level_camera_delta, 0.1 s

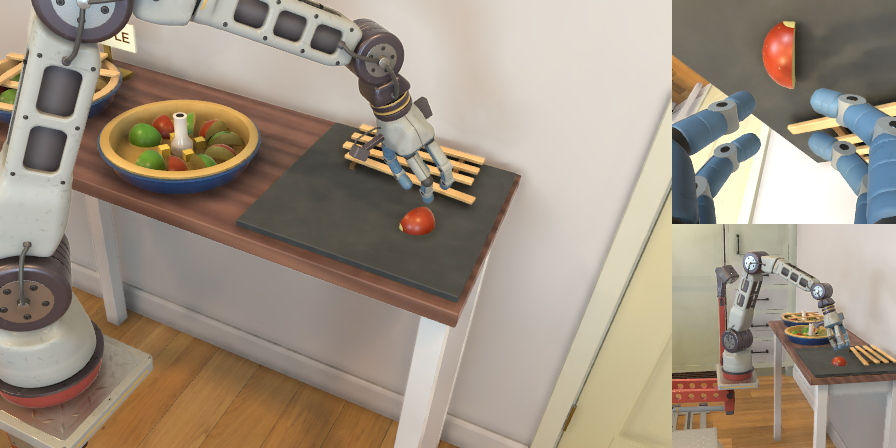R 186 587 918, 45 89 9, -47 15 87, 39, tips 18 -28 146, 18 27 146, -18 27 146, -18 -27 146. Base. Camera 683, 4 60 80, 100 -7 0

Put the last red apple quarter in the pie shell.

R513510495499497499499t500501500i500499500m500500500r500500500 B500500500
